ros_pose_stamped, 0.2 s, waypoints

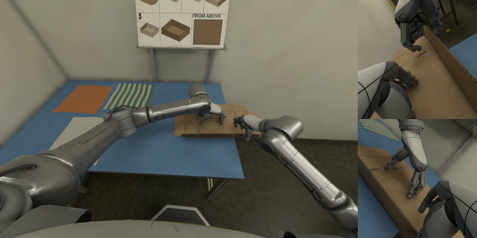R 544 -269 849, 12 6 -99, 89 43 13, 28, tips 15 19 122, 17 81 123, 6 47 80, -11 43 72. L 613 -138 821, 0 4 -100, -22 97 4, 104, tips 9 10 133, 25 -113 135, 6 -113 135, -11 -113 132. Base. Head 5 50. Camera 130 5 1414, 64 6 -77, 9 -100 0
right_pose: {position: {x: 0.5442, y: -0.2694, z: 0.8486}, orientation: {x: 0.530, y: 0.846, z: 0.057, w: 0.033}}
right_gripper: {position: 0.0282}
right_thumb: {thumb_x: 0.0146, thumb_y: 0.0195, thumb_z: 0.1220}
right_index: {index_x: 0.0165, index_y: 0.0808, index_z: 0.1234}
right_middle: {middle_x: 0.0065, middle_y: 0.0471, middle_z: 0.0805}
right_ring: {ring_x: -0.0109, ring_y: 0.0435, ring_z: 0.0716}
left_pose: {position: {x: 0.6129, y: -0.1385, z: 0.8208}, orientation: {x: -0.111, y: 0.994, z: 0.020, w: 0.003}}
left_gripper: {position: 0.1037}
left_thumb: {thumb_x: 0.0087, thumb_y: 0.0103, thumb_z: 0.1329}
left_index: {index_x: 0.0250, index_y: -0.1127, index_z: 0.1348}
left_middle: {middle_x: 0.0065, middle_y: -0.1127, middle_z: 0.1354}
left_ring: {ring_x: -0.0114, ring_y: -0.1131, ring_z: 0.1316}
base: {forward: 0.0000, left: 0.0000, turn_left: 0.000}
head: {pan: 0.086, tilt: 0.871}

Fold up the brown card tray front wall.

right_pose: {position: {x: 0.5580, y: -0.2703, z: 0.8495}, orientation: {x: 0.534, y: 0.844, z: 0.050, w: 0.032}}
right_gripper: {position: 0.0261}
right_thumb: {thumb_x: 0.0146, thumb_y: 0.0217, thumb_z: 0.1220}
right_index: {index_x: 0.0166, index_y: 0.0812, index_z: 0.1234}
right_middle: {middle_x: 0.0069, middle_y: 0.0470, middle_z: 0.0803}
right_ring: {ring_x: -0.0109, ring_y: 0.0434, ring_z: 0.0712}
left_pose: {position: {x: 0.6163, y: -0.1357, z: 0.8148}, orientation: {x: -0.072, y: 0.997, z: 0.034, w: -0.005}}
left_thumb: {thumb_x: 0.0090, thumb_y: 0.0101, thumb_z: 0.1327}
left_index: {index_x: 0.0250, index_y: -0.1129, index_z: 0.1344}
left_middle: {middle_x: 0.0085, middle_y: -0.1077, middle_z: 0.1363}
left_ring: {ring_x: -0.0113, ring_y: -0.1133, ring_z: 0.1316}
base: {forward: 0.0001, left: -0.0002, turn_left: 0.000}
